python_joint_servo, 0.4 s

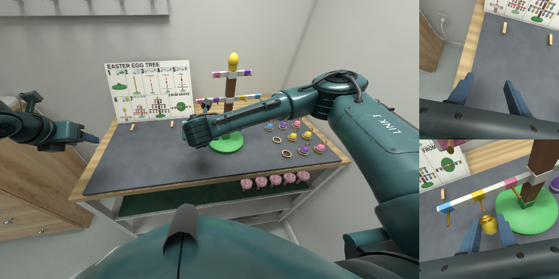R joints 94 19 -105 111 41 -88 107, 511 -43 983, 74 -11 -67, -14 -99 0, 29. L joints 71 78 -67 122 66 -71 45, 478 339 1026, 57 0 -82, -1 -100 0, 56. Torso joints 408. Base. Camera 110 -12 1339, 71 -10 -70, -14 -99 0
right.servo_j([1.634, 0.332, -1.836, 1.945, 0.713, -1.537, 1.873])
right.gripper.move(0.029)
left.servo_j([1.245, 1.365, -1.161, 2.132, 1.145, -1.245, 0.793])
left.gripper.move(0.056)
torso.move(0.408)
base.move(0.000, 0.000, 0.000)

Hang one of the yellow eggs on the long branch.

right.servo_j([1.609, 0.321, -1.837, 1.833, 0.696, -1.460, 1.813])
right.gripper.move(0.000)
left.servo_j([1.246, 1.365, -1.160, 2.132, 1.146, -1.246, 0.792])
